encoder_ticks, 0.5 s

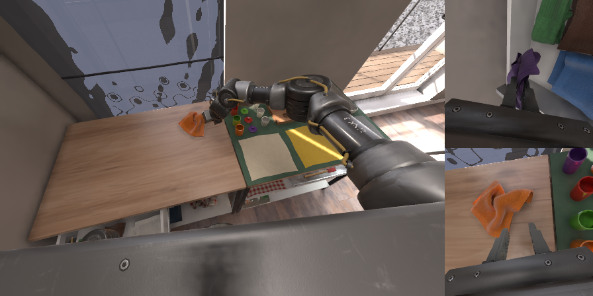R joints 77 6 -102 65 -45 -26 124, 687 -8 834, 51 20 -84, 32 -95 -3, 37. L joints -14 -11 41 114 75 -49 -116, 88 566 714, -25 64 -73, -3 -76 -65, 10. Torso joints 754. Base. Head -6 57. Camera 120 -7 1436, 54 -5 -84, -10 -99 0
2924,2111,891,2792,1541,1756,3459,37,1891,1920,2516,3343,2904,1486,729,10,754,0,0,2048,1983,2700

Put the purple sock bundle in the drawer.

2925,2111,891,2792,1541,1756,3459,37,1860,1936,2510,3241,2781,1495,906,5,754,0,0,2048,1983,2700
